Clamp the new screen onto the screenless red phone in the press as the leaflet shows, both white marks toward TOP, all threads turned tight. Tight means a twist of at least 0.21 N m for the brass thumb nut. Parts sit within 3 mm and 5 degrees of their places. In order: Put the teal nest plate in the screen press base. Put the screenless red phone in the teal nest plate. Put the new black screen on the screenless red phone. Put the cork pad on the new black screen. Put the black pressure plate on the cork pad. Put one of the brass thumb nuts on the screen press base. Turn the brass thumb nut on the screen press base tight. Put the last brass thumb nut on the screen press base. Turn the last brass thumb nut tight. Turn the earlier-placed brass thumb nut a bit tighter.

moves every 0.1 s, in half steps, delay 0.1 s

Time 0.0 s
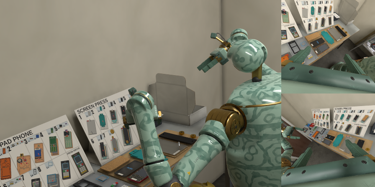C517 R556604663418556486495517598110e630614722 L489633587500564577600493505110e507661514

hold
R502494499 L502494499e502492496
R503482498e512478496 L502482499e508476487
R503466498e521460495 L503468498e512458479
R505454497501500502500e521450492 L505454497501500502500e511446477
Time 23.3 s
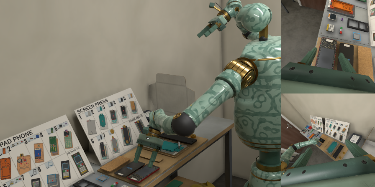C517 R567575723420556478486518597110e645583785 L483694624460580455425500566072e527634581

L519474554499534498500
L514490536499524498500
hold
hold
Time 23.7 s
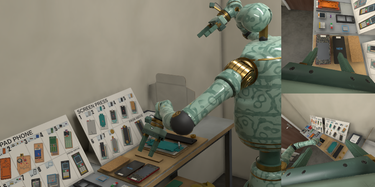C517 R567575723420556478486518597110e645583785 L486687633452580464441501580066e526633582

L502500499500498500516
L504508495500490500500
L505520493500482500500
L507526489500478500500
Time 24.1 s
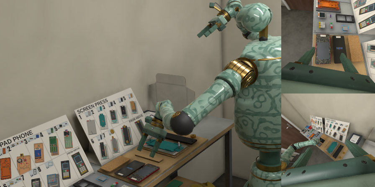C517 R567575723420556478486518597110e645583785 L487688633453580463439501579082e526634583

L507524489500478500500
L507520492500480500500
L505514493498484501500
L504508495
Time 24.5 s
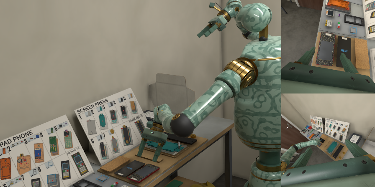C517 R567575723420556478486518597110e645583785 L488693631460580456427501568082e526637586

hold
hold
hold
hold
L487514485503500501494
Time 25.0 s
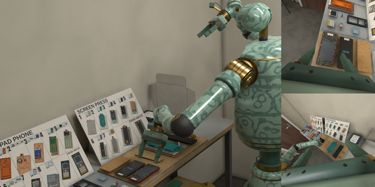C517 R567575723420556478486518597110e645583785 L488694630461580454424501566082e526638586

L474530471
L474538467500498500500
L480538473
L488532486
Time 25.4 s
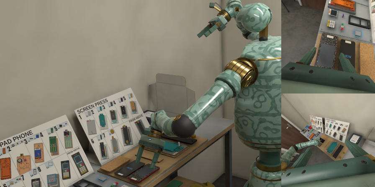C517 R567575723420556478486518597110e645583785 L484700625461580454424500565076e527637584

L497524495
L502512499
L502504499
L500500500
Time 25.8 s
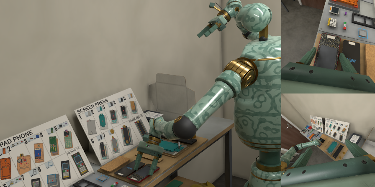C517 R567575723420556478486518597110e645583785 L483705623461580454424500565076e528639584

hold
hold
hold
L500498500500500500490
hold
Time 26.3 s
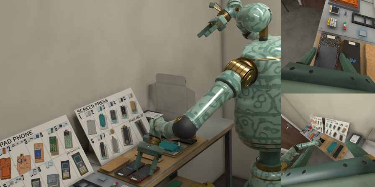C517 R567575723420556478486518597110e645583785 L482706624461580454424500565076e528639584

hold
hold
L502498499501500502492
hold
L500490500500500500500
